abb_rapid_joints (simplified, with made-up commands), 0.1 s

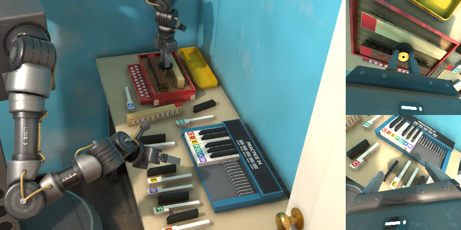R joints -27 39 25 133 -51 -34 -144, 397 -399 115, 75 18 -63, 49 -79 36, 110. L joints 87 5 -111 53 -71 11 -38, 635 136 102, 0 0 -100, 5 -100 0, 25. Torso joints 757. Base. Camera -70 -1461 1223, 33 71 -62, 92 -40 4
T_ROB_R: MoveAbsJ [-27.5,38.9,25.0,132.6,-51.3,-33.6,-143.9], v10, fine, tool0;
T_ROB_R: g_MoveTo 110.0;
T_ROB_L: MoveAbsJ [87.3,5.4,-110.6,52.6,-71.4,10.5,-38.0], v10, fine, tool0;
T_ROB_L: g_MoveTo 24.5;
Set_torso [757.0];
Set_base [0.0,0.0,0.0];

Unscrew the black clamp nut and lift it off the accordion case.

T_ROB_R: MoveAbsJ [-27.4,38.8,24.9,132.5,-51.3,-33.6,-144.0], v10, fine, tool0;
T_ROB_L: MoveAbsJ [87.0,5.4,-110.2,52.3,-71.6,10.1,-11.1], v20, fine, tool0;
T_ROB_L: g_MoveTo 0.0;
